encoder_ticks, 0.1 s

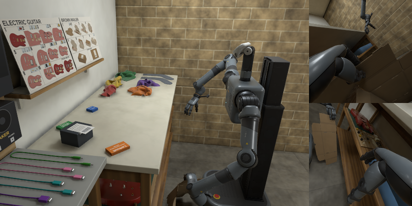R joints 55 119 -98 116 161 -32 -96, 338 -435 655, 2 5 -100, 64 76 5, 96, tips 17 -13 122, 29 106 124, 6 107 124, -18 107 121. L joints -4 40 -23 65 139 -73 -129, 354 212 448, 24 -68 -69, -16 67 -72, 0, tips 17 -38 123, 24 -51 125, 6 -52 124, -13 -50 121. Torso joints 465. Base. Camera 434 1445 1465, 12 -92 -37, -99 -14 2
2679,3404,938,3373,3876,1681,956,96,17,-13,122,29,106,124,6,107,124,-18,107,121,2008,2500,1791,2793,3626,1216,579,0,17,-38,123,24,-51,125,6,-52,124,-13,-50,121,465,0,0,2048

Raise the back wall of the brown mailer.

2679,3404,937,3373,3877,1682,954,96,17,-13,122,29,106,124,6,108,124,-18,107,121,2008,2500,1791,2793,3627,1215,579,0,21,-64,111,22,-33,117,6,-49,122,-13,-45,119,465,-45,0,2048
